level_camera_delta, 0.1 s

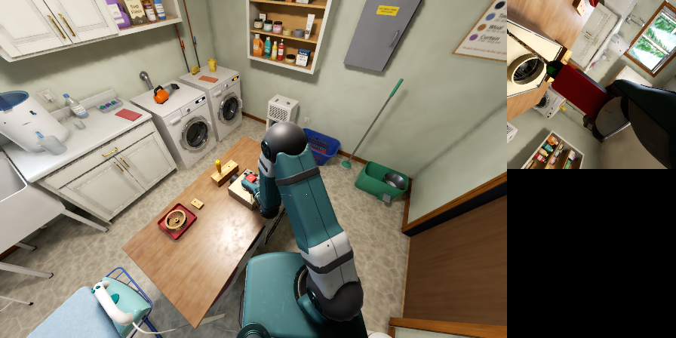R -1 671 515, 23 17 96, -97 6 22, 0, tips 17 41 117, 23 73 127, 5 39 102. Base. Camera 955, 0 78 63, 100 0 0

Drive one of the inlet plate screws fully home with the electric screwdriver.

R500502500500500500500t503528485i499488499m500496497 B500500500
